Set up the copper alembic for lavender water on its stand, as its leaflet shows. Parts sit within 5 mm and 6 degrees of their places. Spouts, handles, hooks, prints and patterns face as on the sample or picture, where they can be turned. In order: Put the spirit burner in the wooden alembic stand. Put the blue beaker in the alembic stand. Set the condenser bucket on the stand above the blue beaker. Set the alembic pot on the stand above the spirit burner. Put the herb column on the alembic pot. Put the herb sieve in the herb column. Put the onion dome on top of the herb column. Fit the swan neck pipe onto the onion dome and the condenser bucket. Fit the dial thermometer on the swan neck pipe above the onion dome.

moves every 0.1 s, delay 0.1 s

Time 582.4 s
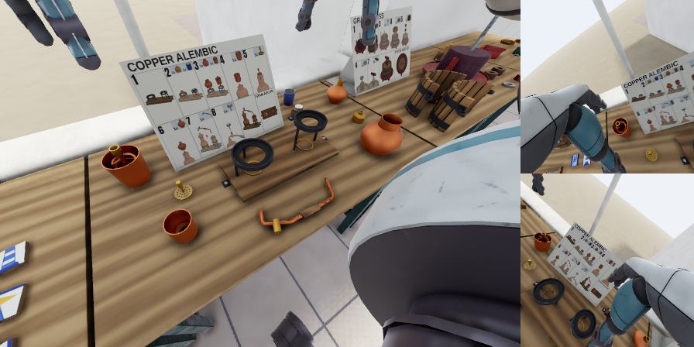C550 R533520363500600500428500569119t521486652i530630654m506630655e641537331 L438512318500600500572501431119t521514652i530370654m506370654e376474218 E453550

hold
R500498500 L500498500e499502502
R500493500e497499504 L500493500e497508507
R500487499e495496506 L501487499e496508510
R500482499e495490505 L500482499e497504510
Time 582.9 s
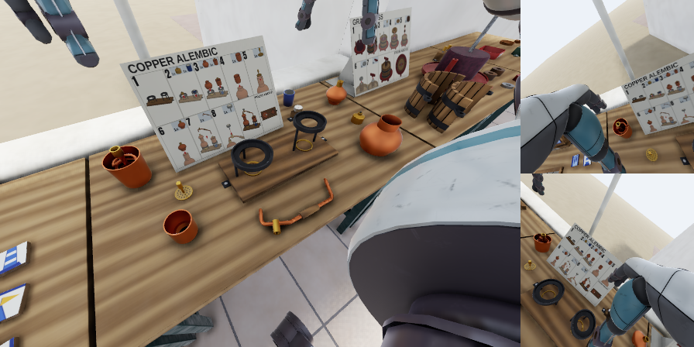C550 R533519363500600500428500569119t521486652i530630654m506630655e639539333 L438511319500600501572501431119t521514652i530370654m506370654e375479221 E453550

R500477500e496484505 L500477500e499498509
R501473500500500500500e495481506 L501473500e500496509
R500472500e495479505 L501472500e501493508
R500476500e497480503 L500476500500500501500e501491506
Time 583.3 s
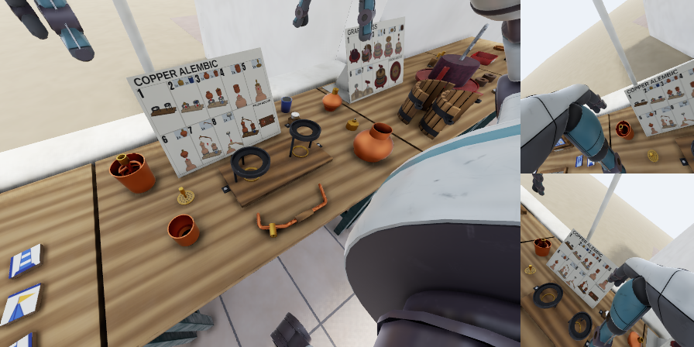C550 R531518365500600500427500569119t521486652i530630654m506630655e635540337 L437509320500600501572501431119t521514652i530370654m506370654e373486226 E453550

R500477500e498480502 L500478500e501489504
R500477500e499480501 L500478500e501488503
R500476500e499478502 L500476500e501488503
R500479500e499480501 L500478500e502488503
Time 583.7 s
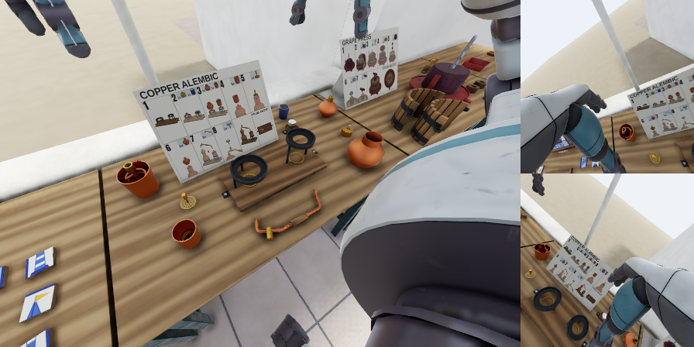C550 R530518366500600500428500569119t521486652i530630654m506630655e632541339 L435509322499600501572501430119t521514652i530370654m506370654e372491230 E453550

R499481500e499483501 L500481500e501489502
R499479500e499482501 L500480500e502488503
R500477500e499479501 L500477500e502487503
R500476500e499478501 L500476500e503487503
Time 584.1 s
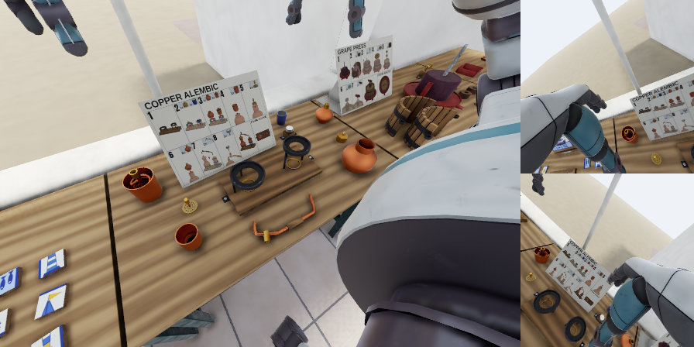C550 R528518368500600500428500569119t521486652i530630654m506630655e630542342 L433509323499600501572501430119t521514652i530370654m506370654e371495233 E453550

R500479500e500481500 L500480500e502489503
R500479500e500481500 L500480500e502491504
R499480500e500481500 L500480500e503491504
R499484500e500484499 L499485501e502493503
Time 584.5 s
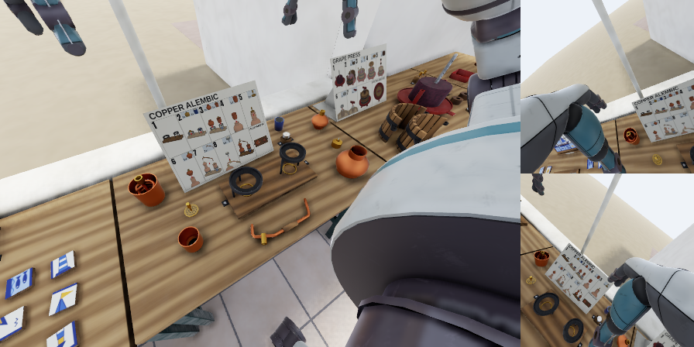C550 R525519370500600500428500569119t521486652i530630654m506630655e627543344 L431511325499600501572501430119t521514652i530370654m506370654e370501236 E453550

R499491501 L499492501500500499500e502501504
R499498501e498498501 L499499501e502507504
Le500507503
hold
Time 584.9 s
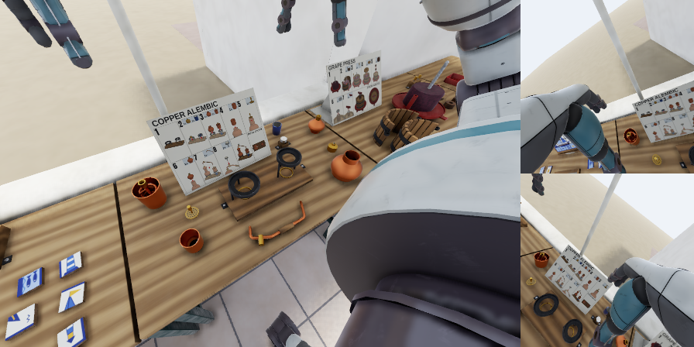C550 R524523372500600500428500569119t521486652i530630654m506630655e626547345 L429515327500600501572500430119t521514652i530370654m506370654e369508239 E453550

hold
hold
hold
B495497493
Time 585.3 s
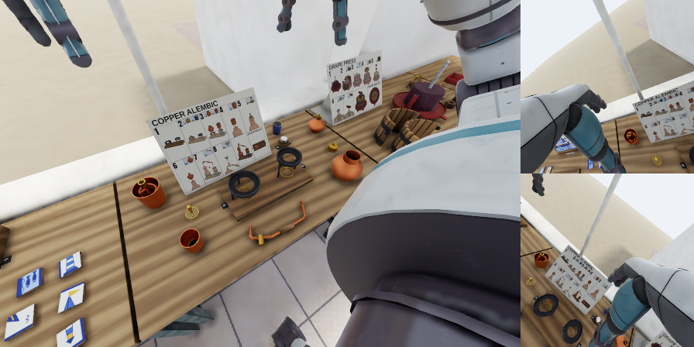C550 R524522372500600500428500569119t521486652i530630654m506630655e626547346 L429514327500600501572501430119t521514652i530370654m506370654e369508239 E453550

B486491481
B476484467
B466477454
B458472443
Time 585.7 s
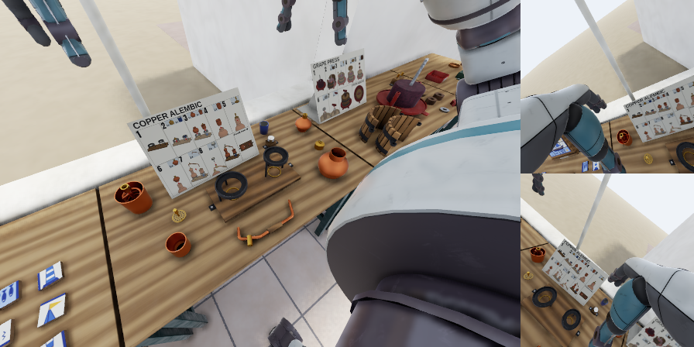C550 R524522372501600500428501569119t521486652i530630654m506630655e627546345 L429514327501600501572500430119t521514652i530370654m506370654e371508238 E453550

B452470436
B450469434
B451470435
B454472438
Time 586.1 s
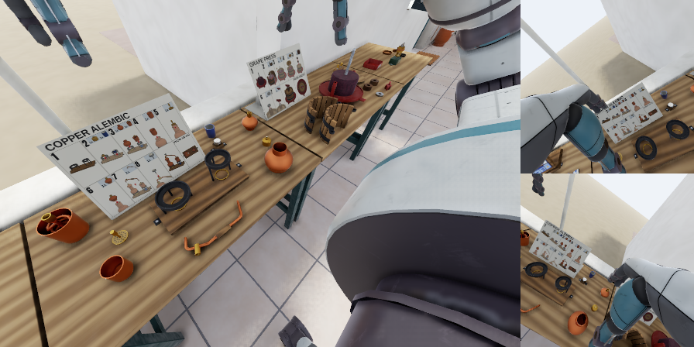C550 R524523372500600500428500569119t521486652i530630654m506630655e625547345 L429514327500600501572501430119t521514652i530370654m506370654e369508239 E453550

L497500499500500500500 B459475445
B467479455
B477485468
B488492483
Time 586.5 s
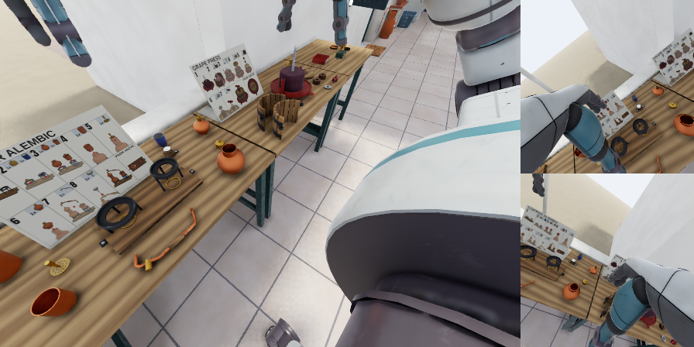C550 R524522372499600500428499569119t521486652i530630654m506630655e624547345 L429514327499600500572501430119t521514652i530370654m506370654e368508239 E453550

hold
hold
hold
L501500500
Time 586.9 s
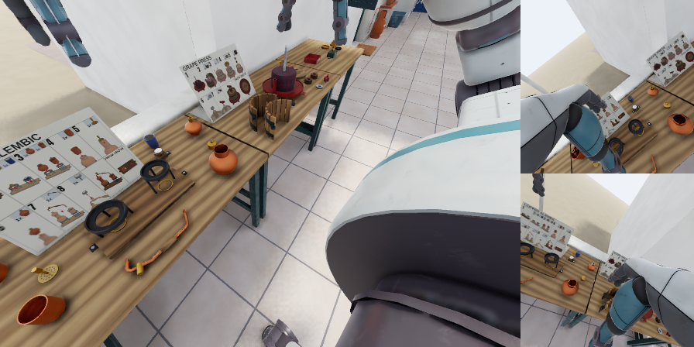C550 R524522371500600500428500569119t521486652i530630654m506630655e627546345 L429514327500600501572500430119t521514652i530370654m506370654e371507239 E453550

hold
hold
hold
hold
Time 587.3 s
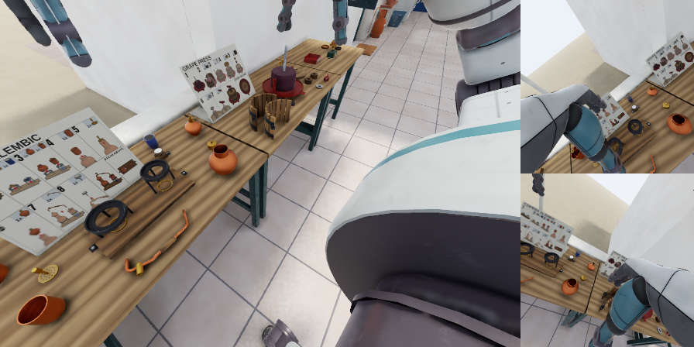C550 R524522372500600500428500569119t521486652i530630654m506630655e625547345 L429514327499600501572501430119t521514652i530370654m506370654e369508239 E453550

hold
hold
E502500
E517501
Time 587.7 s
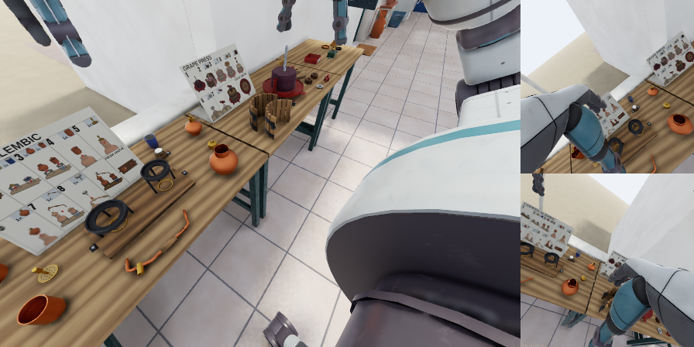C550 R524522371500600500428500569119t521486652i530630654m506630655e626546345 L429514327500600501572501430119t521514652i530370654m506370654e370508239 E453550

E546504
E581507
E611509
E630510
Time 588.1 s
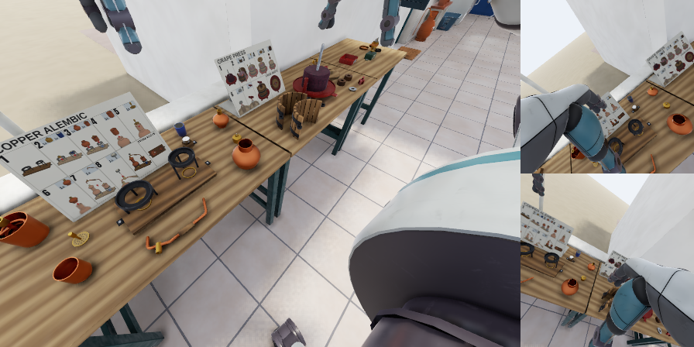C551 R561522359500600500449500586119t521486652i530630654m506630655e652546307 L458514342500600501550501414119t521514652i530370654m506370654e377507274 E469552

E633511
E621510
E594508
E558505
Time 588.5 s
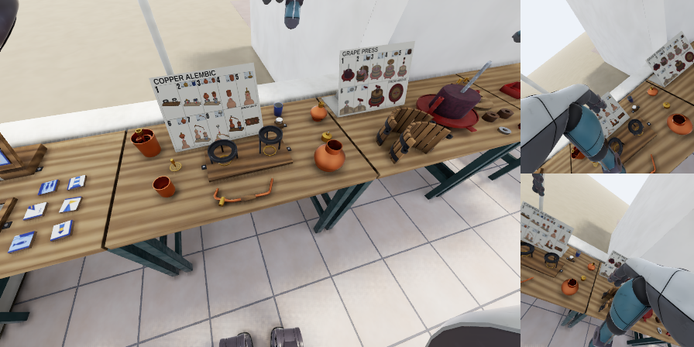C554 R614521316500600500495500600119t521486652i530630654m506630655e670545228 L514513349500600501505501400119t521514652i530370654m506370654e410506325 E497554

hold
hold
hold
hold
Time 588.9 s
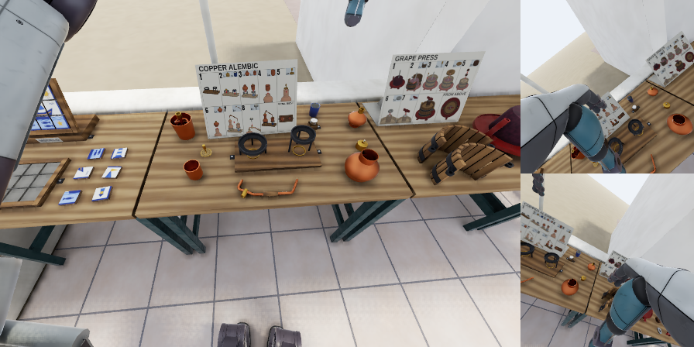C554 R625521299500600500509500600119t521486652i530630654m506630655e668545203 L531513345500600501490501400119t521514652i530370654m506370654e425506337 E505555

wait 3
Ri499500500m500492500
Ri496500500m500468494
Ri493500499m501439471
Ri493500499m502437446
Rm502462453
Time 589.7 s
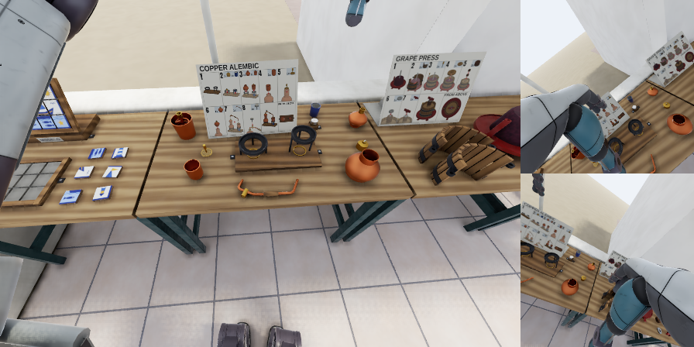C554 R625521299500600500509500600097t521486652i524629653m506579636e667545203 L531513345500600501490501401119t521514652i530370654m506370654e425506337 E505555

hold
Rm501497491
Rm501499493
hold
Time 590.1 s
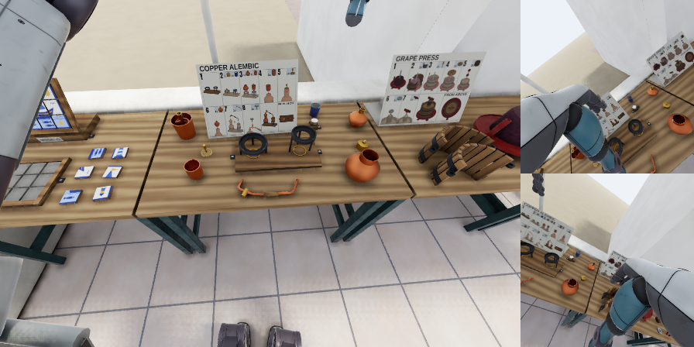C554 R625521299500600500509500600085t521486652i522629653m508555597e667545203 L531513345500600501490501401119t521514652i530370654m506370654e425506337 E505555

Rm500500497
Re500503503
Re500506506
Re500507507
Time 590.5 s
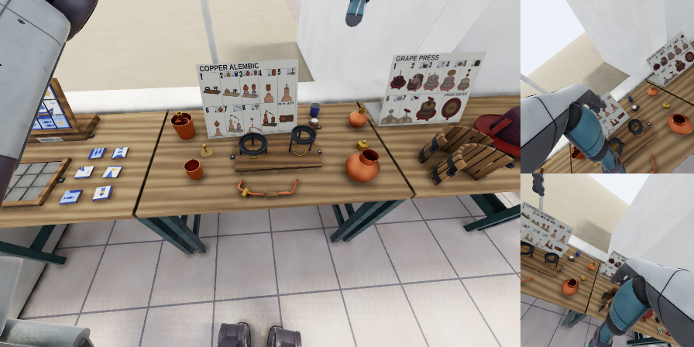C554 R625521299500600500509500600085t521486652i522629653m508555593e667546204 L531513345500600501490501401119t521514652i530370654m506370654e425506337 E505555

Re500507507
Re499506510
hold
Re499507510
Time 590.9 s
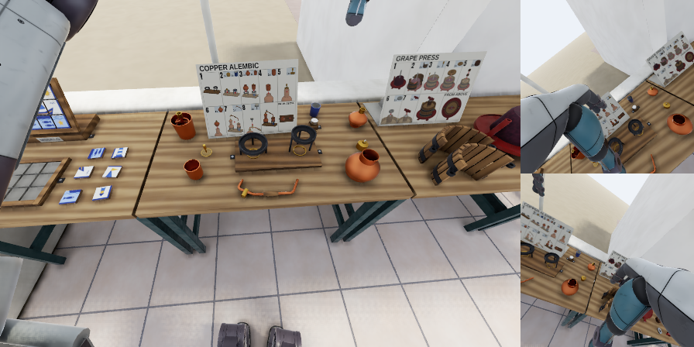C554 R625521299500600500509500600085t521486652i522629653m508555593e667549207 L531513345500600501490501401119t521514652i530370654m506370654e425506337 E505555

Re499509512
Re499509512
R500501501e499509510
Re498508512
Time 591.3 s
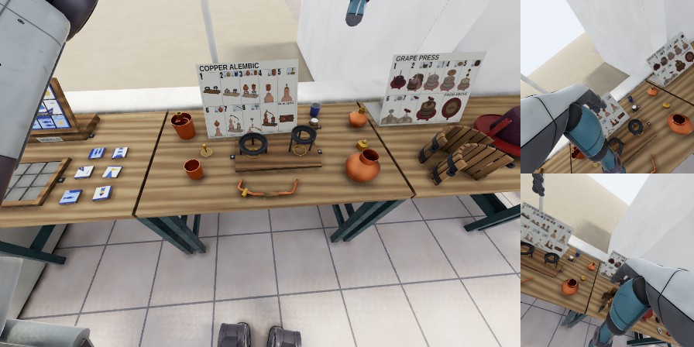C554 R625521298500600500509500600085t521486652i522629653m508555593e667552212 L531512345500600501490501401119t521514652i530370654m506370654e425506337 E505555

Re498509513
R499500500e498510514
Re497510517
Re497509516
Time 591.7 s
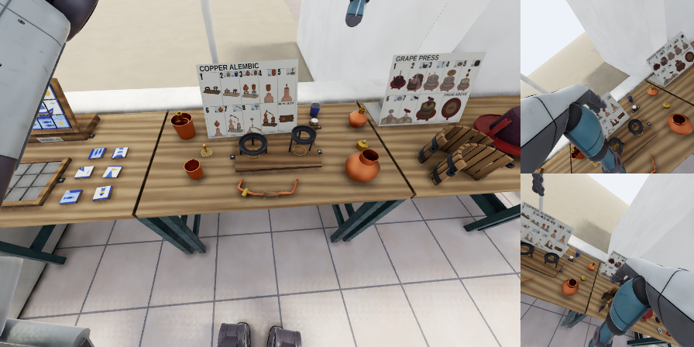C554 R625521299500600500509500600085t521486652i522629653m508555593e666557219 L531513345500600501490501400119t521514652i530370654m506370654e425506337 E505555

hold
hold
hold
hold
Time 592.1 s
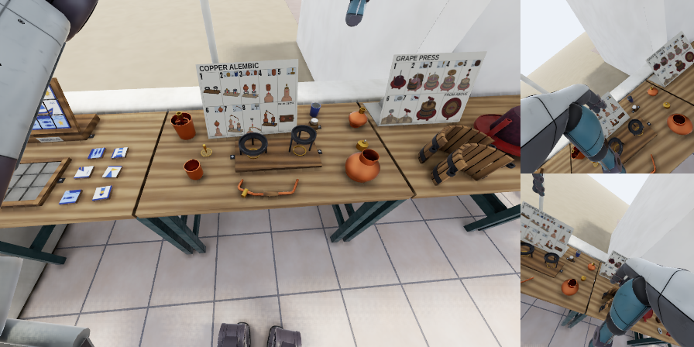C554 R625521299500600500509500600085t521486652i522629653m508555593e665558221 L531513345500600501490501400119t521514652i530370654m506370654e425506337 E505555

hold
hold
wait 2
R500507507501501502500t500503501i500490502e499505497
R500517515501502503500t500506501i500487502e498511494
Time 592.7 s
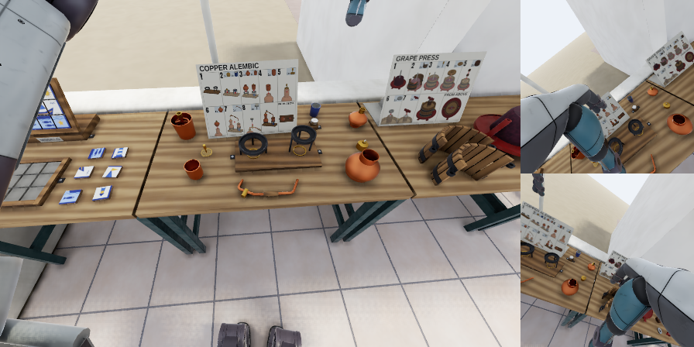C554 R625521299500600500510500600085t521486652i522629653m508555593e665558220 L531513345500600501490501401119t521514652i530370654m506370654e425506337 E505555

R500528523502504505500t500509501i500486501e495520495
R500534529503506507500t500510500i500488500e495522489
R500539534504506508500t500510500i500489500e495520484
R500541535504506508500t500511500i500490500e495518483
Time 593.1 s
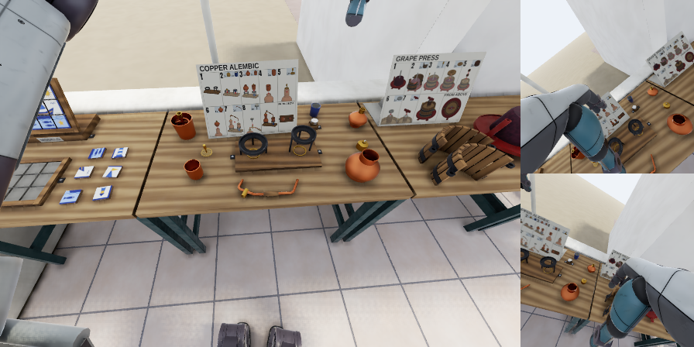C554 R624533309491600503516498599064t522497653i522611654m508555593e663566215 L531513345500600501490501400119t521514652i530370654m506370654e425506337 E505555

R500542536504507508500t500511500i500494500
R499542537504507508500t500511500i500495500
R499543537505507509500t500511500i500495500
R500543537505507509500t500503500i500495500m500500499
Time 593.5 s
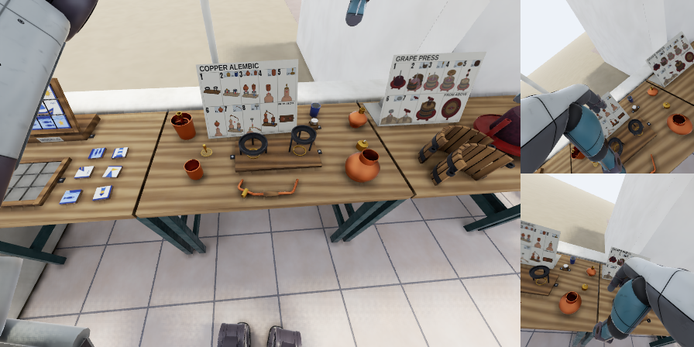C554 R624551325480598509526496597047t522511653i522602654m508555593e660576214 L531512345500600501490501401119t521514652i530370654m506370654e425506337 E505555

R500543537505507508500t500513500i501484499m500500497
R499543537504507508500t500501500i500499500m500499500
R498543537504508508500i500502500m500500501
R499543537505508508500t500498500i499507500e480535510
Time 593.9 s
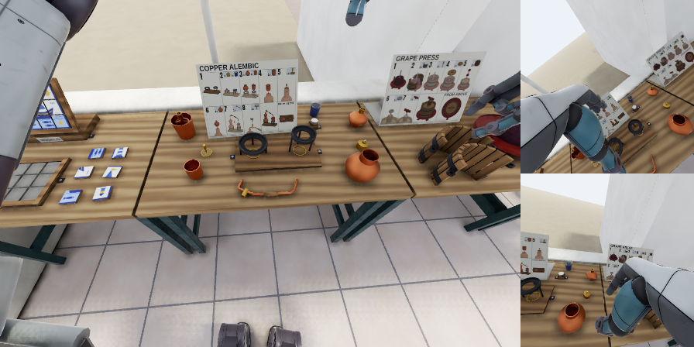C554 R623570341469594517536495593034t522519653i522593654m509554592e654587216 L531512345500600501490501401119t521514652i530370654m506370654e425506337 E505555

R499543537505507508500
R499544537505507509500
R499543537505507508500
R499544537504507508500
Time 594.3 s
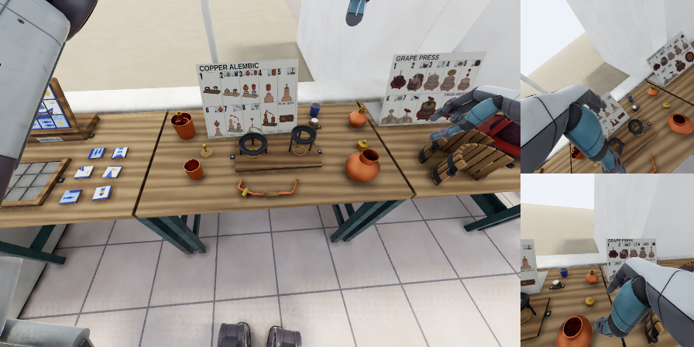C554 R623588356460588526546495589038t521517653i521598654m508554593e645601221 L531512345500600501490501400119t521514652i530370654m506370654e425506337 E505555

R499544536504507508500
R498545536504508508500
R498546535504508508500
R498545535505508508500
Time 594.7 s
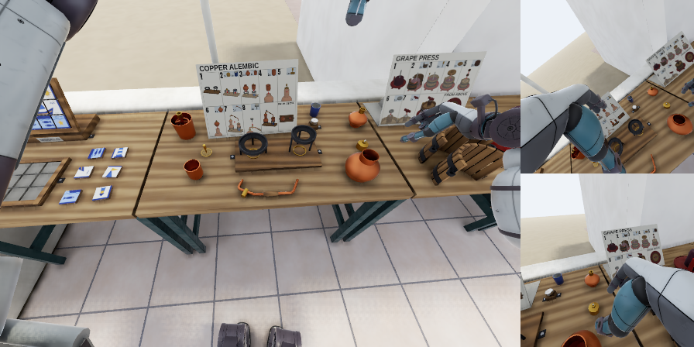C554 R622606372453581534555497583038t522518653i521598654m508554593e634614227 L531512345500600501490501400119t521514652i530370654m506370654e425506337 E505555

R499545533505507508500
R499545530504507508500
R500538523503506506500
R499528515503505504500
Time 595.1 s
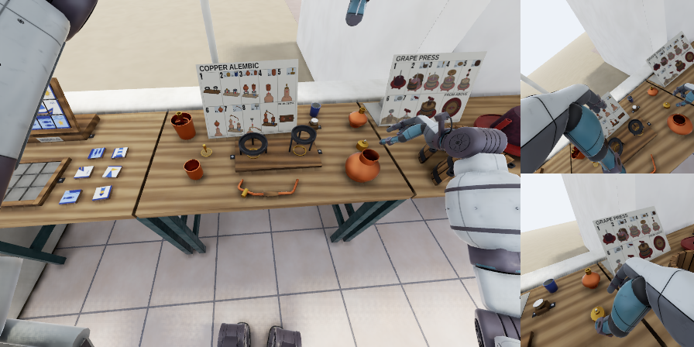C554 R621625385447573543563500578038t522518653i521598654m508554593e622623233 L531512345500600501490501400119t521514652i530370654m506370654e425506337 E505555

R499516508502503502500
R499508503501502501500
hold
hold
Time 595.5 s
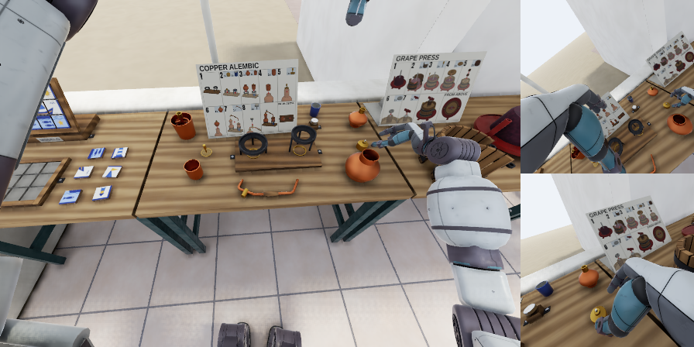C554 R621631388447571546565500576038t522518653i521598654m508554593e619625233 L531512345500600501490501401119t521514652i530370654m506370654e425506337 E505555

R500500500500500500500
hold
R500501500
R498506502
R495514504
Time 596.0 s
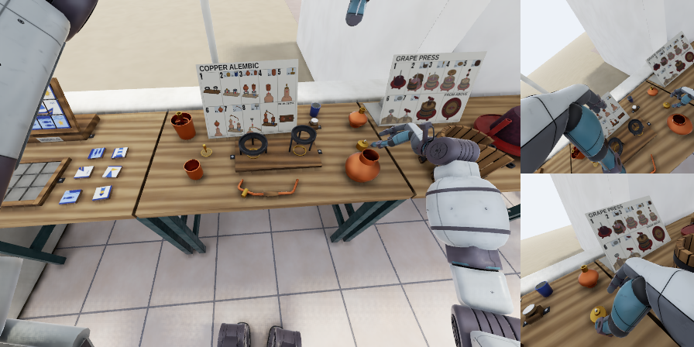C554 R621632388447571547566500575038t522518653i521598654m508554593e619626233 L531512345500600501490501401119t521514652i530370654m506370654e425506337 E505555

R492520505
R491522506
R491520507
R491517508
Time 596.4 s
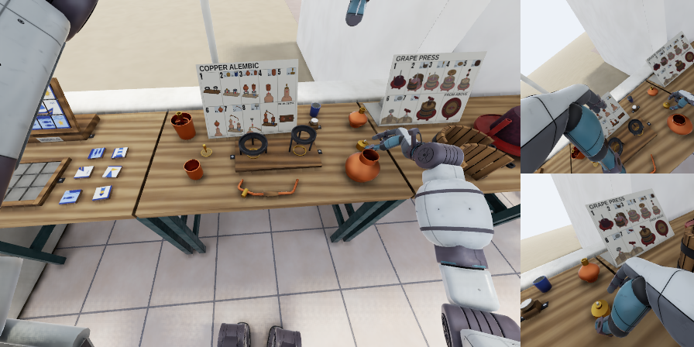C554 R617641391447571547566500575038t522518653i521598654m508554593e615628234 L531512345500600501490501400119t521514652i530370654m506370654e425506337 E505555

R492514507
R494512506500500500500
R496507503
R498502501
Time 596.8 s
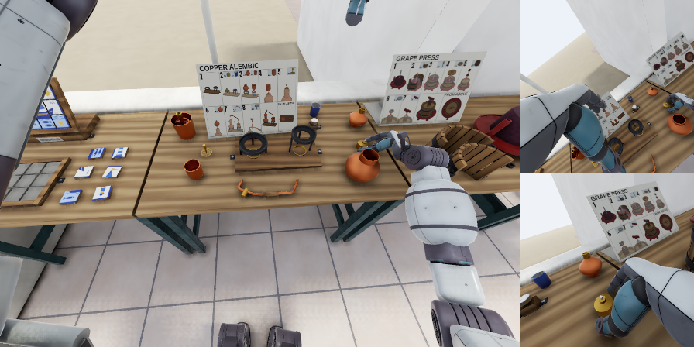C554 R615646393446571546566500576038t522518653i521598654m508554593e612630236 L531512345500600501490501400119t521514652i530370654m506370654e425506337 E505555

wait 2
Rt500505500i500497500
Rt500506500i500495500
Rt500506500
Rt500504500i501496500
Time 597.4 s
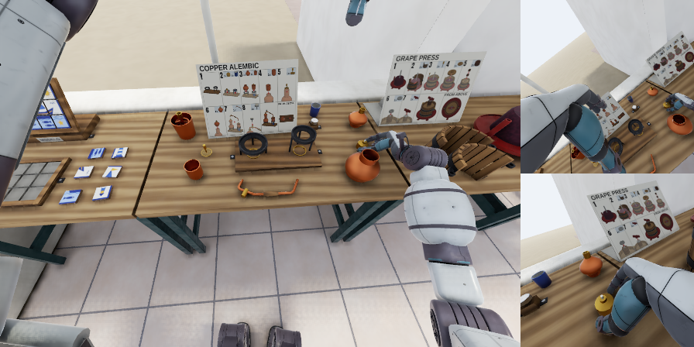C554 R615646393446571546566500575032t522522653i521595654m508554593e612630236 L531512345500600501490501401119t521514652i530370654m506370654e425506337 E505555

Rt500503500i501496500
Rt500503500i500496500
Rt500504500i500496500
Rt500504500i500496500
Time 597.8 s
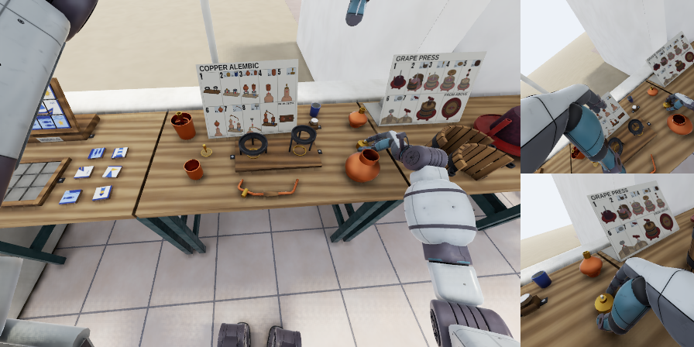C554 R615646393446571546566500575024t521527653i522590654m509554593e612630236 L531512345500600501490501400119t521514652i530370654m506370654e425506337 E505555

Rt500504500
Rt500501500i500499500
Rt500504499i500496500m500500498
Rt500508498i501492499m500499496
R500496500
R500486500t500510498i501490498m500500496
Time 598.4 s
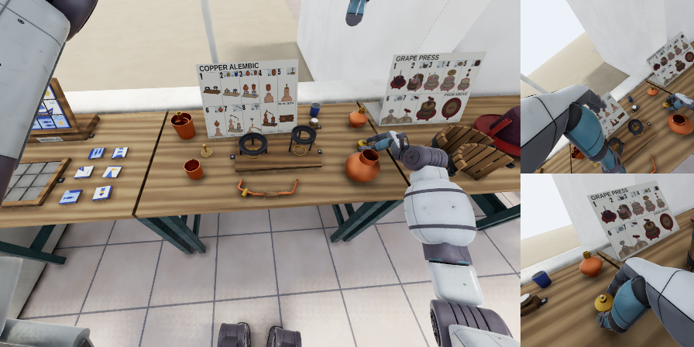C554 R615646393446571546566500575022t521529653i522588655m509554590e612630236 L531512345500600501490501400119t521514652i530370654m506370654e425506337 E505555

R495473499500502500500m500500496
R487462496500505500500t501509498m500500496
R478456493499507500500m500500496
R472454492499507500500
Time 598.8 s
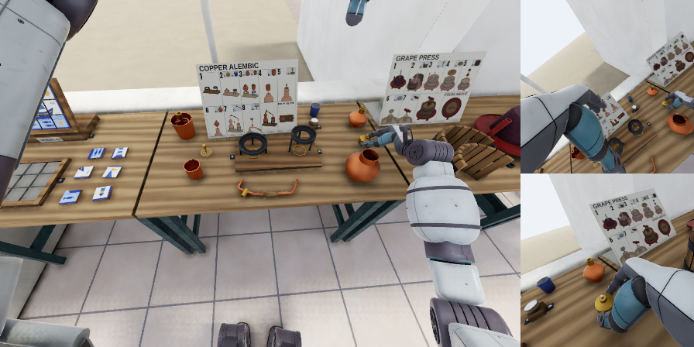C554 R611633392449570549569500572021t521529653i522588655m509554585e610631238 L531512345500600501490501401119t521514652i530370654m506370654e425506337 E505555

R468454491500507500500m500500496
R466455491500508500500
R464457490500508500500t502509499m500501497
R460462488500507500500
